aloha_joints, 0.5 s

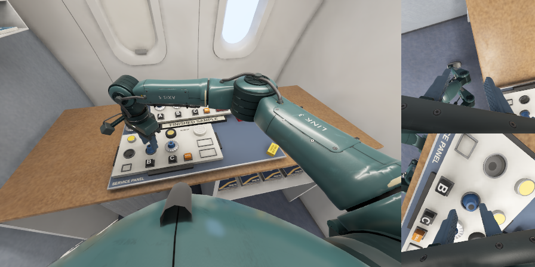R joints 88 -10 -91 68 -92 89 -61, 434 134 87, 0 0 -100, 66 75 0, 40. L joints 89 110 -69 130 -77 105 88, 239 439 196, 0 0 -100, 92 -40 0, 60. Torso joints 360. Base. Head -7 47. Camera 108 -9 467, 68 -9 -73, -13 -99 0
[1.548, 1.913, -1.208, 2.264, -1.344, 1.830, 1.539, 0.54, 1.534, -0.177, -1.590, 1.181, -1.599, 1.547, -1.065, 0.36, 0.360, 0.000, 0.000, 0.000, -0.127, 0.821]

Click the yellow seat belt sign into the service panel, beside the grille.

[1.548, 1.913, -1.208, 2.264, -1.344, 1.830, 1.539, 0.54, 1.577, 0.225, -1.556, 1.644, -1.567, 1.585, -0.988, 0.36, 0.360, 0.000, 0.000, 0.000, -0.126, 0.821]
